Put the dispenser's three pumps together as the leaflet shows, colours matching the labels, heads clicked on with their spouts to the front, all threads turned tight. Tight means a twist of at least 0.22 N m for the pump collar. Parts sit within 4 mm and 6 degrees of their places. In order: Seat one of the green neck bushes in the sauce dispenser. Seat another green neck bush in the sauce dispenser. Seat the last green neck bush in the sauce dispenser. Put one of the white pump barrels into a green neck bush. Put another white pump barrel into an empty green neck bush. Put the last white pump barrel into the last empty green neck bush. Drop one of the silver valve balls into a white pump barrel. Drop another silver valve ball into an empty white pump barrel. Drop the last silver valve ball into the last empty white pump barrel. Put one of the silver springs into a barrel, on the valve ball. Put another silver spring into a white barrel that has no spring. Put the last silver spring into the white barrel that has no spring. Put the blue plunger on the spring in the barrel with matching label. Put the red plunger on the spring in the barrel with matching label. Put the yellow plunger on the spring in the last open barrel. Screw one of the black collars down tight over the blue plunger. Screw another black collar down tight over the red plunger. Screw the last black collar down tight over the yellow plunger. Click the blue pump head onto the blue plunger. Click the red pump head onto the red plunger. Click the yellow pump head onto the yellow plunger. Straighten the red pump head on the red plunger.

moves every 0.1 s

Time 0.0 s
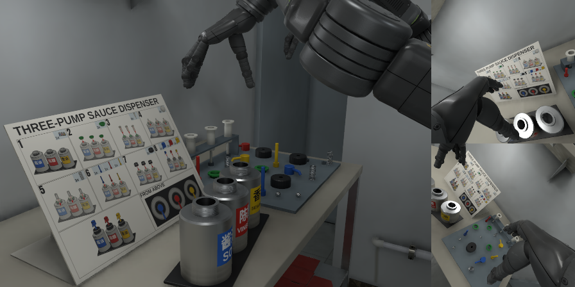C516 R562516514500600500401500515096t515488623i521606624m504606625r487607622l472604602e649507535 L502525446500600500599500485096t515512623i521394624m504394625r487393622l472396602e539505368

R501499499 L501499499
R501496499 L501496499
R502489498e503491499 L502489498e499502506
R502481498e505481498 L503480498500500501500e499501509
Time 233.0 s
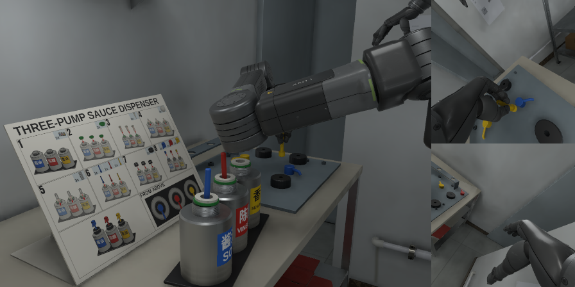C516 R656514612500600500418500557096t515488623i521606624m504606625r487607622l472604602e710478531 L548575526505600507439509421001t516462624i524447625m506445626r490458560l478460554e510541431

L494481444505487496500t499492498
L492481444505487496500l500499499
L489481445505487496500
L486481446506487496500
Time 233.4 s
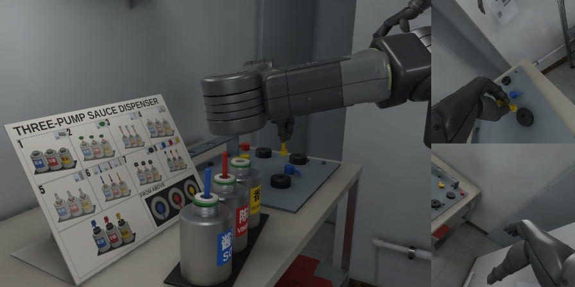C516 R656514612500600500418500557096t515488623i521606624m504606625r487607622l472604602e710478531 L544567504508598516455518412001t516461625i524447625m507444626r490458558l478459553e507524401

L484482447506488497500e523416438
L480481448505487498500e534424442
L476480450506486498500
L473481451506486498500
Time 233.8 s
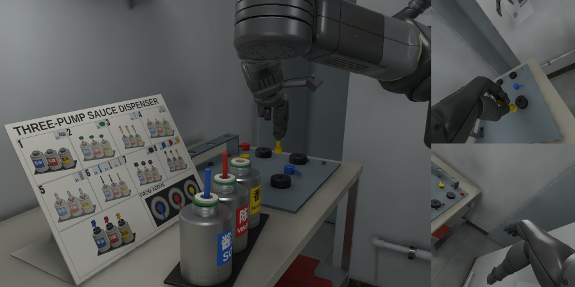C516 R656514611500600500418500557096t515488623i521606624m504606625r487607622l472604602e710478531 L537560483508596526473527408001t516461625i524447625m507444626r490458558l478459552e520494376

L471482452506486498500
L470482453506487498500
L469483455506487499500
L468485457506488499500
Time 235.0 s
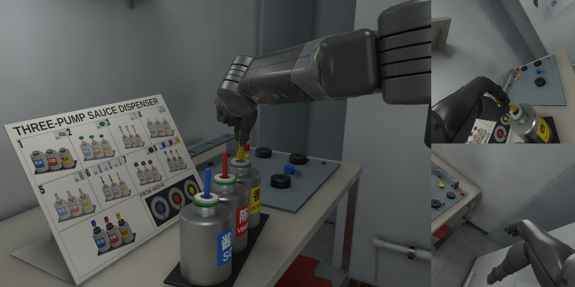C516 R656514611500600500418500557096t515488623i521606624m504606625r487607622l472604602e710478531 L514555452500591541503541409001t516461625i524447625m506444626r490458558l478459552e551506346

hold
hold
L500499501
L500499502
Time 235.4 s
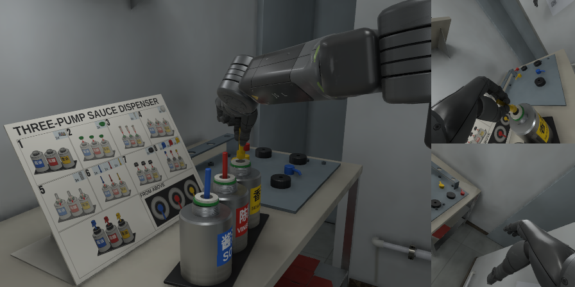C516 R656514611500600500418500557096t515488623i521606624m504606625r487607622l472604602e710478531 L514555453500591541503541409000t515461624i524448625m506445626r490458558l478459552e551506346

hold
L500500502
hold
hold
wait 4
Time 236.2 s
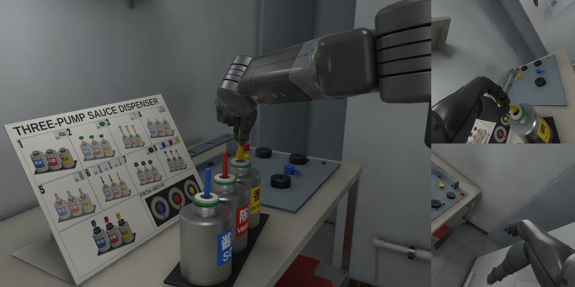C516 R656514611500600500418500557096t515488623i521606624m504606625r487607622l472604602e710478531 L514555453500591541503541409000t515461624i524448625m506445626r490458558l478459552e550505346

L501501500503499501500
L502504500505499502500
L502504499
L501503498
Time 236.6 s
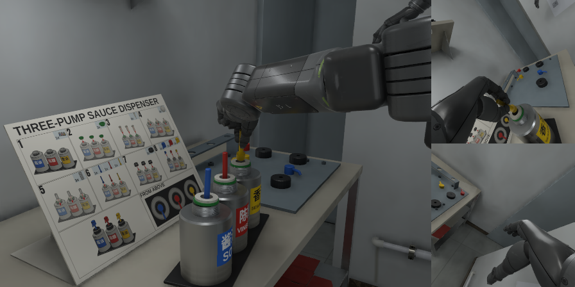C516 R656514611500600500418500557096t515488623i521606624m504606625r487607622l472604602e710478531 L514556453498589545503545411000t515461624i524448625m506445626r490458558l478459552e552509345

L500502497
L500501496
L500500497
L500500498499500500500t497493498m500506497
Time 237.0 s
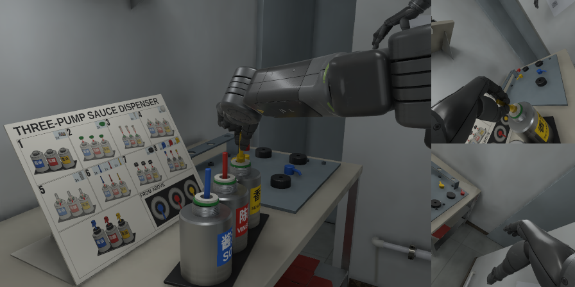C516 R656514611500600500418500557096t515488623i521606624m504606625r487607622l472604602e710478531 L514557451498589545503545411000t515461624i524448625m506445626r490458558l478459552e553510344

L500498503492500500500
L500497508485500500500e478448519
L501498513480500499500e471435530
L501499514479500499500e472438537
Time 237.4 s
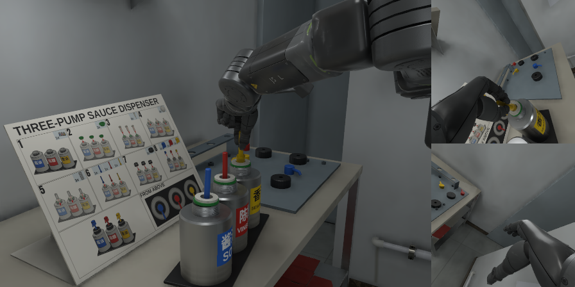C516 R656514611500600501418500557096t515488623i521606624m504606625r487607622l472604602e710478531 L514557453498596529503529404001t515462624i524448625m506445626r490458558l478459552e546494351

L500499515479500499500
L500500513481500500500
L501501509488500500500
L501501504
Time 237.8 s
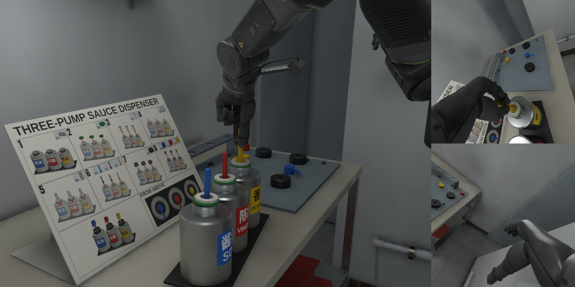C516 R656514612500600500418500557096t515488623i521606624m504606625r487607622l472604602e710478531 L514557457499600504503504400000t514462624i524448625m506444626r490458558l478459552e538476366

L500501501
hold
hold
hold
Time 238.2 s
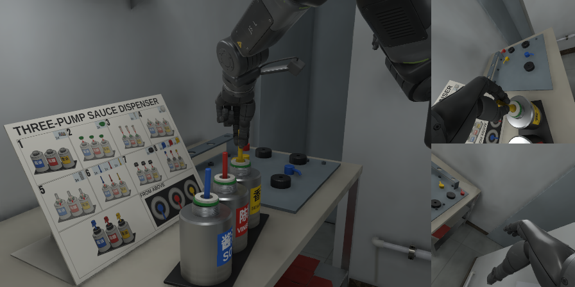C516 R656514611500600500418500557096t515488623i521606624m504606625r487607622l472604602e710478531 L514558457499600504503504400000t514462624i524448625m506444626r490458558l478459552e537475367

hold
L501506500t499496499m500503499
L501513500t500501500m500501500
L501513500i500499500m500499500
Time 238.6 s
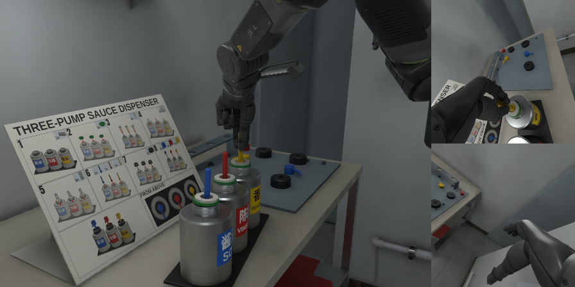C516 R656514611500600500418500557096t515488623i521606624m504606625r487607622l472604602e710478531 L514560457499600504504504400001t515462625i524448625m506444626r490458558l478459552e536476367

L500509500t500502500i500498500m500498500
Li500497500m500498499
Lt500503500i500496500m500497500
L501499500t500508500i500490501m500492500r500501502l500501502
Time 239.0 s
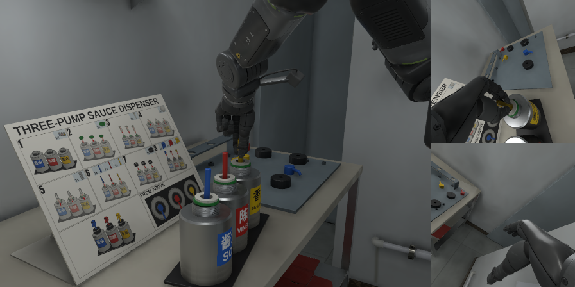C516 R656514611500600500418500557096t515488623i521606624m504606625r487607622l472604602e710478531 L514563457499600504503504400006t515465625i524445625m506442626r490458558l478459552e535477368

Lt500509500i500488501m500491500r500501505l500501504
Lr500501504
Li500495500r500500504l500500503
hold
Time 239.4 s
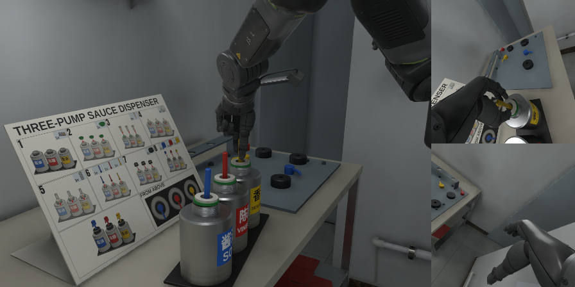C516 R656514611500600500418500557096t515488623i521606624m504606625r487607622l472604602e710478531 L514563457499600504503504400024t514473625i524434626m506433626r490459562l478460556e535477368

Ll500500502
L501492500t500504500i500496500m500497500r500501502l501501502
L501480500t500509500i500491500m500491500l501501502
L500473502t501514500i500486500m500486500
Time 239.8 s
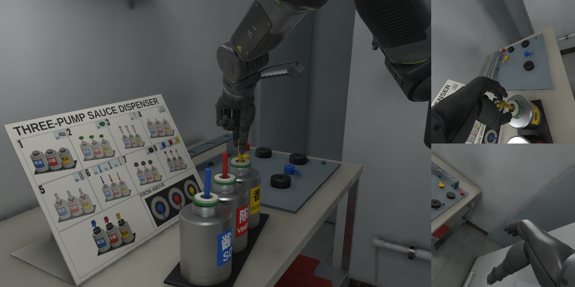C516 R656514611500600500418500557096t515488623i521606624m504606625r487607622l472604602e710478531 L514558457499600504504504400037t514479625i524427626m506427626r490460565l479461559e536476367

L500474507500501500500t501517500i500484500m500483500r500500501e504494500
L499482518499502500500t500515500i500486500m500486500e492495512
L498489534499504500500e478498524
L499497543499506499500e469504532
